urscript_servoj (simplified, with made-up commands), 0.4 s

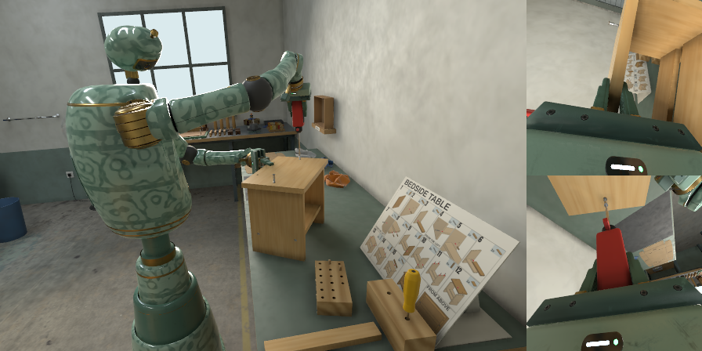R joints 101 8 -78 57 118 -90 23, 611 15 1288, 31 39 -87, -79 61 -1, 42. L joints 32 27 -45 88 139 -49 17, 472 -3 1091, 18 -98 0, 0 0 -100, 18. Torso joints 460. Base. Camera 73 -1051 1443, 31 89 -32, 93 -35 -7
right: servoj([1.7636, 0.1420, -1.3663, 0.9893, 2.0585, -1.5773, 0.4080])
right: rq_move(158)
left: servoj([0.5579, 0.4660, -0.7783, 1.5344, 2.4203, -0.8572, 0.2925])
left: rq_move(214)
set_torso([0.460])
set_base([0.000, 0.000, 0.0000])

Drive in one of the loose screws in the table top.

right: servoj([1.7537, 0.1407, -1.3703, 0.9878, 2.0516, -1.5699, 0.4098])
right: rq_move(183)
left: servoj([0.5572, 0.4676, -0.7787, 1.5366, 2.4196, -0.8555, 0.2943])
left: rq_move(255)
set_base([0.000, 0.000, -0.0002])
